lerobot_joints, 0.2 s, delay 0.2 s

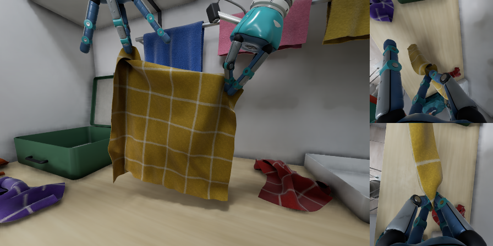R joints 113 57 -84 107 -70 62 -52, 455 -68 1093, 23 36 -90, 61 -78 -16, 0, tips 0 -3 123, 7 0 128, 0 9 126, -5 0 127. L joints 113 59 -68 102 -76 92 83, 458 147 1181, 33 -10 -94, 92 23 31, 0, tips 0 3 124, 85 0 118, 0 -7 127, -83 0 119. Torso joints 405. Base. Head 4 8. Camera 169 6 1057, 99 7 -14, 7 -100 0
{"right_j1.pos": 113.1, "right_j2.pos": 56.5, "right_j3.pos": -84.5, "right_j4.pos": 106.8, "right_j5.pos": -69.9, "right_j6.pos": 62.1, "right_j7.pos": -52.2, "right_grip.pos": 0, "right_thumb_x.pos": 0.0, "right_thumb_y.pos": -3.1, "right_thumb_z.pos": 122.8, "right_index_x.pos": 7.1, "right_index_y.pos": 0.0, "right_index_z.pos": 127.6, "right_middle_x.pos": 0.0, "right_middle_y.pos": 9.2, "right_middle_z.pos": 125.9, "right_ring_x.pos": -5.4, "right_ring_y.pos": 0.0, "right_ring_z.pos": 127.3, "left_j1.pos": 112.5, "left_j2.pos": 59.1, "left_j3.pos": -67.8, "left_j4.pos": 101.6, "left_j5.pos": -75.7, "left_j6.pos": 92.4, "left_j7.pos": 82.6, "left_grip.pos": 0, "left_thumb_x.pos": 0.0, "left_thumb_y.pos": 3.2, "left_thumb_z.pos": 124.2, "left_index_x.pos": 84.6, "left_index_y.pos": 0.0, "left_index_z.pos": 117.8, "left_middle_x.pos": 0.0, "left_middle_y.pos": -7.1, "left_middle_z.pos": 127.3, "left_ring_x.pos": -83.0, "left_ring_y.pos": 0.0, "left_ring_z.pos": 118.8, "t1.pos": 405.2, "forward.pos": 0.0, "left.pos": 0.0, "turn_left.pos": 0.0, "pan.pos": 4.0, "tilt.pos": 8.0}

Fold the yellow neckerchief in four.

{"right_j1.pos": 119.3, "right_j2.pos": 52.5, "right_j3.pos": -84.0, "right_j4.pos": 100.9, "right_j5.pos": -65.6, "right_j6.pos": 75.8, "right_j7.pos": -57.7, "right_grip.pos": 0, "right_thumb_x.pos": 0.0, "right_thumb_y.pos": 24.9, "right_thumb_z.pos": 99.1, "right_index_x.pos": -39.4, "right_index_y.pos": 0.0, "right_index_z.pos": 84.1, "right_middle_x.pos": 0.0, "right_middle_y.pos": -31.4, "right_middle_z.pos": 84.6, "right_ring_x.pos": 40.9, "right_ring_y.pos": 0.0, "right_ring_z.pos": 83.0, "left_j1.pos": 111.5, "left_j2.pos": 59.7, "left_j3.pos": -68.5, "left_j4.pos": 103.2, "left_j5.pos": -73.5, "left_j6.pos": 95.1, "left_j7.pos": 81.2, "left_grip.pos": 0, "left_thumb_x.pos": 0.0, "left_thumb_y.pos": -27.1, "left_thumb_z.pos": 99.3, "left_index_x.pos": 84.6, "left_index_y.pos": 0.0, "left_index_z.pos": 117.9, "left_middle_x.pos": 0.0, "left_middle_y.pos": 38.6, "left_middle_z.pos": 84.0, "left_ring_x.pos": -84.5, "left_ring_y.pos": 0.0, "left_ring_z.pos": 117.2, "t1.pos": 405.1, "forward.pos": 0.0, "left.pos": 0.0, "turn_left.pos": 0.0, "pan.pos": 4.0, "tilt.pos": 8.0}
